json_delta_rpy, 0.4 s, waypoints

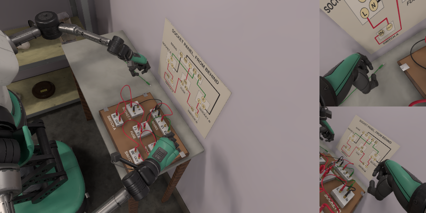R 568 -391 169, 52 25 -82, 74 34 58, 5, tips 17 32 106, 18 62 108, 6 44 75, -10 40 66, -21 39 59. L 670 32 72, 0 -6 -100, -100 -2 0, 5, tips 18 -32 107, 18 -61 108, 7 -43 74, -10 -40 66, -21 -39 59. Base. Camera 312 -644 900, 35 46 -82, 87 -48 10

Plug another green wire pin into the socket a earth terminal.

{"right": {"position": {"x": 0.2, "y": -0.2, "z": 0.6}, "rotation": {"roll": -0.2, "pitch": -0.4, "yaw": -0.4}, "thumb": {"thumb_x": 0.0, "thumb_y": -0.1, "thumb_z": -0.1}, "index": {"index_x": -0.1, "index_y": 0.1, "index_z": 0.0}, "middle": {"middle_x": -0.1, "middle_y": 0.8, "middle_z": -0.4}, "ring": {"ring_x": -0.1, "ring_y": 0.2, "ring_z": 0.5}, "little": {"little_x": -0.5, "little_y": 0.1, "little_z": -0.4}}, "left": {"position": {"x": 42.2, "y": -7.8, "z": -79.7}, "rotation": {"roll": -1.2, "pitch": -0.6, "yaw": 14.4}, "grip": 0.06, "thumb": {"thumb_x": 0.1, "thumb_y": 0.0, "thumb_z": 0.1}, "index": {"index_x": 0.0, "index_y": 0.1, "index_z": -0.1}, "middle": {"middle_x": 0.0, "middle_y": -0.1, "middle_z": 0.2}, "ring": {"ring_x": 0.0, "ring_y": 0.0, "ring_z": 0.2}, "little": {"little_x": 0.2, "little_y": 0.0, "little_z": 0.0}}, "base": {"forward": 0.0, "left": 0.2, "turn_left": 0.0}}
